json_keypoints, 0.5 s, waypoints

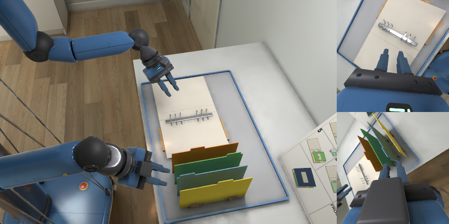R 551 -138 171, 66 14 -74, -19 -92 -35, 24. L 564 244 105, 49 -26 -83, -78 -56 -28, 26. Camera 602 -488 888, -5 63 -78, 100 4 -3
{"right": {"points": [472.2, -154.5, 259.7, 555.7, -117.8, 178.7, 547.2, -158.1, 163.6]}, "left": {"points": [504.4, 275.8, 204.9, 545.5, 231.3, 98.7, 581.6, 257.4, 111.9]}}

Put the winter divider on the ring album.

{"right": {"points": [481.9, -147.0, 248.3, 558.7, -107.5, 162.1, 568.1, -150.3, 162.0]}, "left": {"points": [518.9, 271.9, 175.4, 559.6, 225.6, 69.8, 598.7, 243.6, 87.2]}}
